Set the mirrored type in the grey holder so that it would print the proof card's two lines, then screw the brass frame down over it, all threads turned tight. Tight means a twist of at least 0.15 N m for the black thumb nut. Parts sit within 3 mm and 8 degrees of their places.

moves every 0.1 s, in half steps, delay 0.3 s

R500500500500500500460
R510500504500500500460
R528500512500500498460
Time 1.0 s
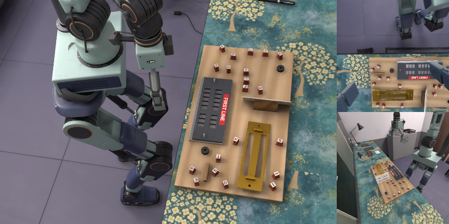C557 R467733417499600500493500600138e408643478

R558500524500500498460
R588500536500500500460
R612500547500500500460
R620502551500500500460
R618508551500498500460
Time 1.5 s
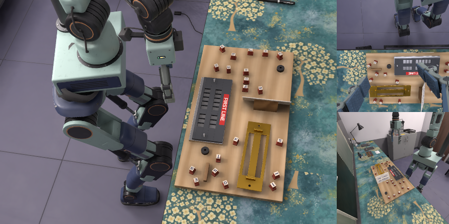C557 R476733420500600500494500600092e411642477

R624518553500498498470
R622534551
R620552551
R622564549
R622570549
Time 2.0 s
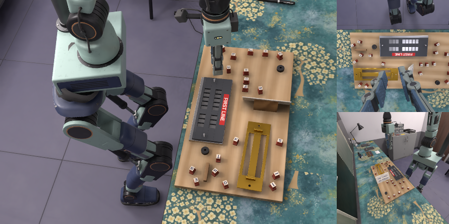C557 R508736434499600500493500600026e431644475

R610570545
R590566536
R560552524
R528536510
R508518502
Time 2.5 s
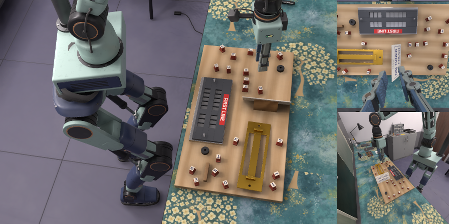C557 R538753447499600500493500600026e459654475

R500506498502500498500
hold
hold
R500502500
R500512504
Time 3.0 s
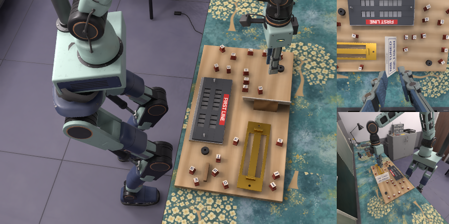C557 R544760449500600500493500600026e467659476

R498528510
R496552520
R492572528
R492584532
R492586534500498500500
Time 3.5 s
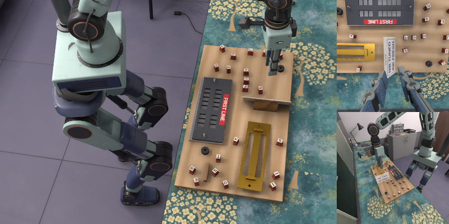C557 R544764450500600500493500600026e467660476

R492588534
R492588532
R492584528
R494580522
R498558512
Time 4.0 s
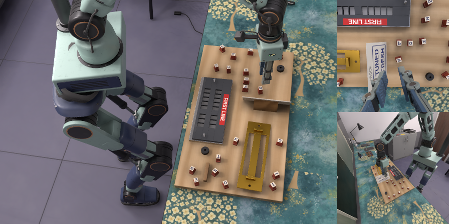C557 R542787459500600500492500600026e473664478

R498536506
R498516500
hold
R500500500
hold
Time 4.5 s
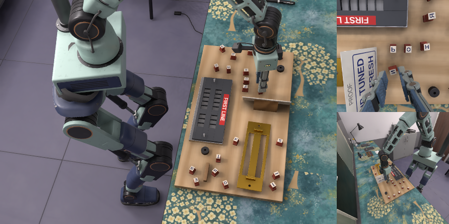C557 R540803463500600500492500600026e480671479

hold
R502508500500498500500
R502514502500496500500
R500520502
R500520502
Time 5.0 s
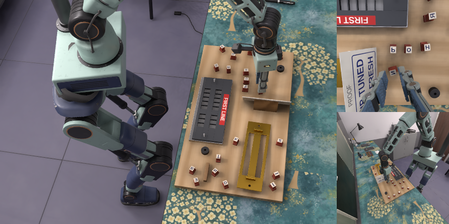C557 R540803463500600500492500600026e480671479

hold
R500502500500500500483
hold
hold
hold
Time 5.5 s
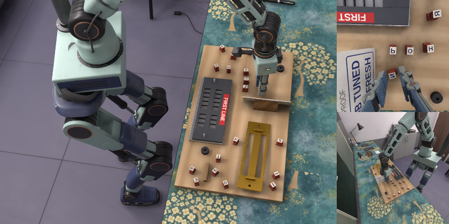C557 R540808464500600500490500600026e482674479

R500498500
R500484500
R498466500
R492444494500492500500e470468508
R480430484498482500500
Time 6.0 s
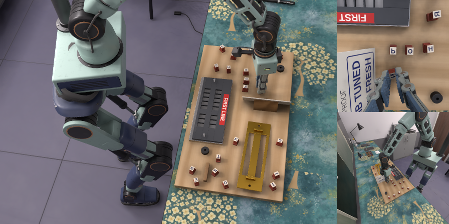C557 R540807464500600500490500600013e482673479

R456424464500462500500
R432424442500440500500
R414434428500426500500
R408452426498420502500
R408488426498418502500
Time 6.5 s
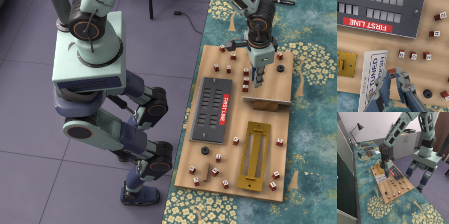C557 R534790458501600500469500595013e472664478

R408520424498416502500
R416548428500422502500
R424560436498430502500
R446564456498450500500
R468560476498470500500
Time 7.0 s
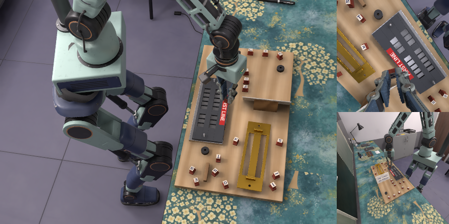C557 R509785438501600500413501549013e454653466

R488546490
R498530498
R500512498500500500500
hold
hold
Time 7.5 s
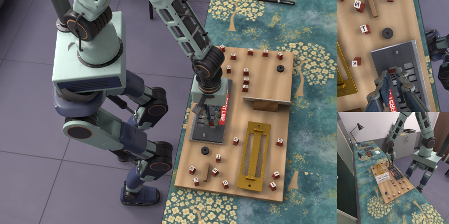C557 R499800430500600500402500519013e456657455

hold
R500500504
R500502508
R500504506
R500506502
R500508500
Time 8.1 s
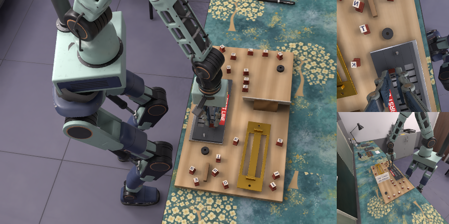C557 R499801430500600500402500519013e457658454

R502510500
R502512500
R500512500
hold
hold
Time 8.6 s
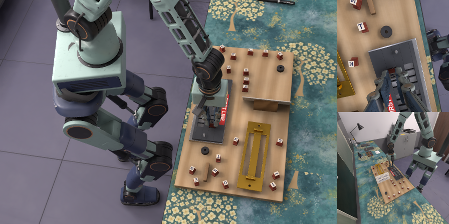C557 R499803431500600500402500519013e458659454

hold
R500500500
R500500500500498500511
hold
hold
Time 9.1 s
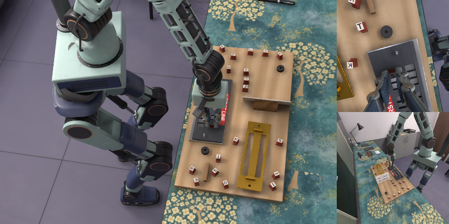C557 R499804431500600500402500519013e459659453

hold
R500500500500500500495
R500494500
R500488500
R500482500
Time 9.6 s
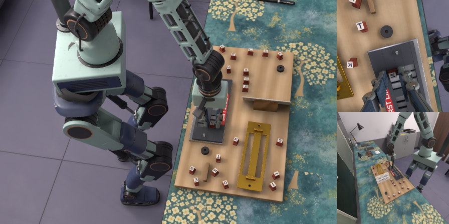C557 R499805431500600500402500518024e459659453

R502482496500502500500
R514486482500510500500
R530492464500518500500
R546498440502528500500
R560500422502538500500
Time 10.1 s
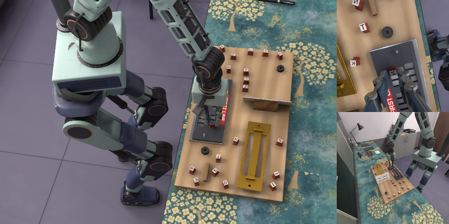C557 R500801430500600500402500519019e457658454

R568502412500542500500
R570500414498542500500
R568500412498542498500
R568500410500542498500
R568500410500542498500e546566470
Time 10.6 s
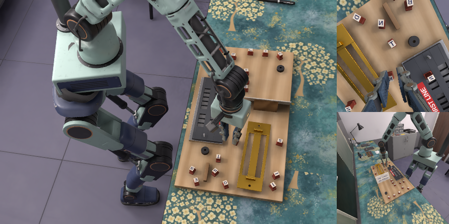C557 R515800412499600501413499549019e465665448

R570500412498542498500
R566502420498538498500
R558504426498536498500
R542508446498524498500
R524512470498514498500
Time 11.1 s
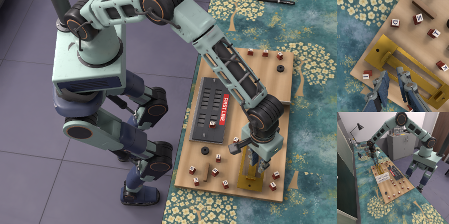C557 R533801388499600501438499578019e477683439

R510510486
R502506496
hold
R500502500500500500500
R502500500
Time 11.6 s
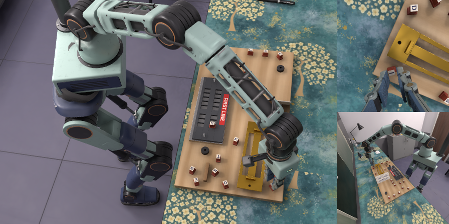C557 R541803378500600500452500588019e482697433

hold
R500500500500500500507
R504502500
R508504502500498500500
R508510502
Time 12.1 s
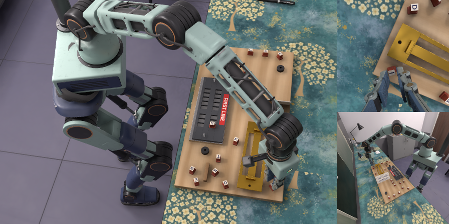C557 R541803378500600500452500588019e482697433

R504516500
R500520498
R500518500
R500510500
R500504500500500500483
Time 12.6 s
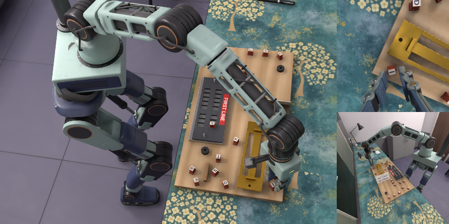C557 R542806379500600500451500587026e483700433

hold
hold
hold
R500498500
R500484500
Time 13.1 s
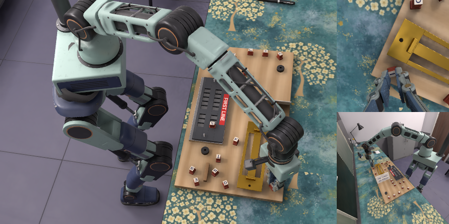C557 R542808379500600500451500587014e484701432

R498466502
R492446510500496500500
R484434522500490500500
R466430550500480500500
R446434576500468500500
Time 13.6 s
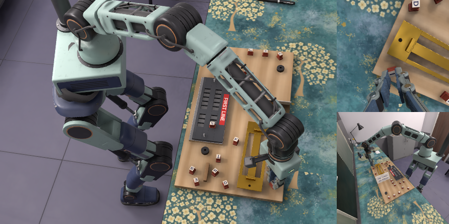C557 R542803379500600500451500587013e483699433

R432456596500458502500
R426480602502456504500
R426496604502456504500
R426498606502454502500
R426502606500454502500
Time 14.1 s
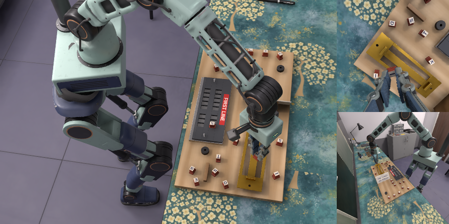C557 R529788397501600499429501571013e472674444

R426506602500456502500
R432520596502458502500
R438534586502462502500
R456550560502474502500
R476554534502486502500
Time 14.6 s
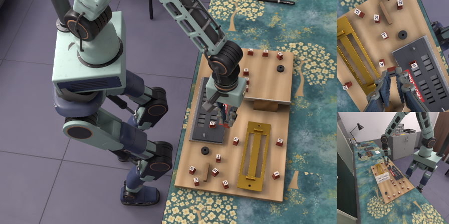C557 R509788424501600499407501535013e457657456

R490544514
R498528504500498500500
R500512500
hold
hold
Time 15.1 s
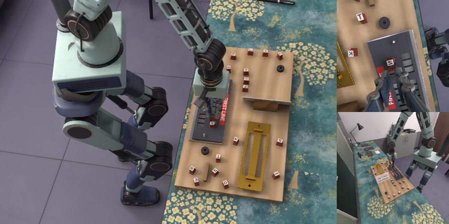C557 R500800436500600500402500519013e457656458

R500504498
R500508498
R500512498
R500512500
R500512500
R500512500
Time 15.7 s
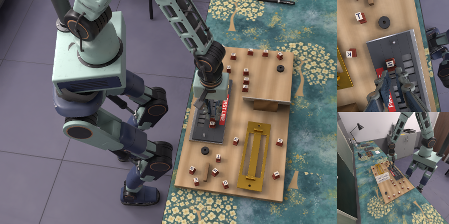C557 R500802436500600500402500518013e458658457

R500508500
hold
hold
R500500500500500500511
hold
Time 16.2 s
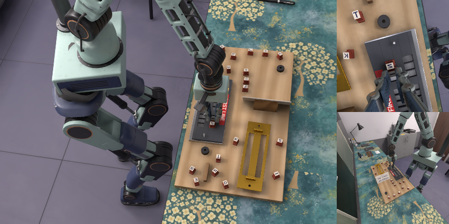C557 R500805436500600500402500519013e460659456

hold
hold
R500496500
R500490500
R498480496500506500500
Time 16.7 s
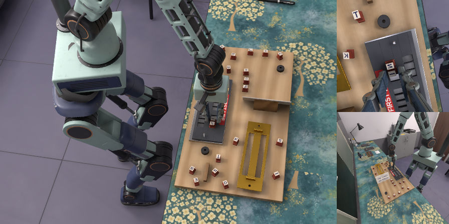C557 R500805436500600500402500519025e460659456

R496474490500516500500
R488474472500536500500e486488510
R480482448500564500500e492494504
R474492430502588500500e498502492
R470498420502602500500
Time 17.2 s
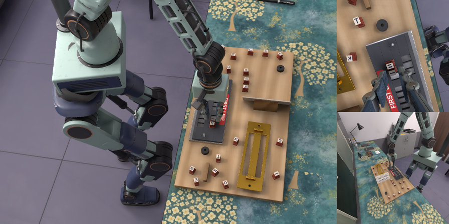C557 R500800434500600500404500527025e458657457

R466500416500608500500
R466500416500606500500
R466502416500608500500
R466506414500608500500
R470514422500598502500
